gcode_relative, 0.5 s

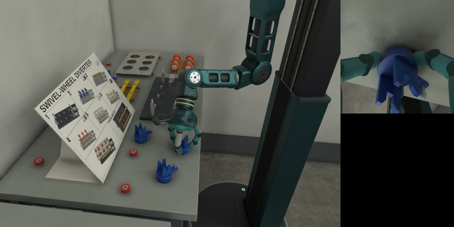R 324 154 22, 0 0 -100, -32 -95 0, 43, tips 0 -30 151, 26 15 151, -25 15 151. Base. Camera 377 877 632, -1 -84 -55, -100 1 1

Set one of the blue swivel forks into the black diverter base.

G91 G1 X5.6 Y-10.3 Z54.9 A0.0 B0.0 C-4.3 S28.5
